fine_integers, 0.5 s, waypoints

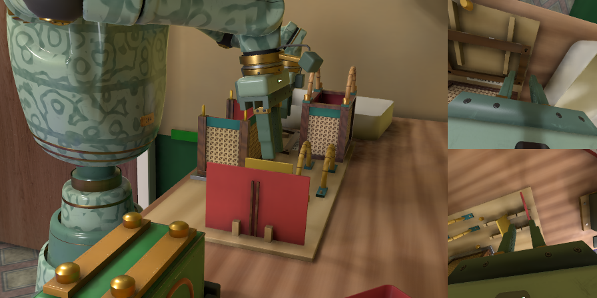R 534 -246 163, 18 0 -98, -3 -100 0, 28. L 383 372 71, -1 0 -100, -5 100 0, 30. Base. Camera 753 -988 406, -36 88 -31, 92 39 3
53389,-24567,16291,31267,-479,2799,2818,38333,37201,7063,753,-31355,39,3030,0,0,0

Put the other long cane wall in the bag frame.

54128,-26032,15912,31343,871,2809,2817,38329,37230,7048,752,-31353,37,3030,5,9,-2
